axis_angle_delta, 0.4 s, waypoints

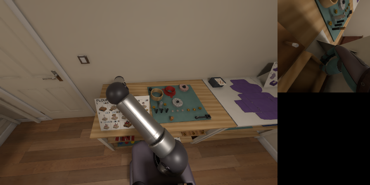R 478 220 118, -48 32 -82, -12 -95 -30, 1, tips 15 37 124, 24 54 125, 6 54 125, -10 43 55, -22 42 51. Base. Camera 20 150 828, 65 -5 -76, -8 -100 0

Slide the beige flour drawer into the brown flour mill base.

position: -1.4 0.7 -2.9; rotation: 0.88 -0.09 0.46 0.5; gripper: 0.0; thumb: 0.1 1.4 -0.5; index: -0.2 -1.0 -0.4; middle: 0.0 -0.3 -0.2; ring: 0.0 -0.1 0.0; little: 0.1 0.0 0.0
base: 0.0 0.0 0.0
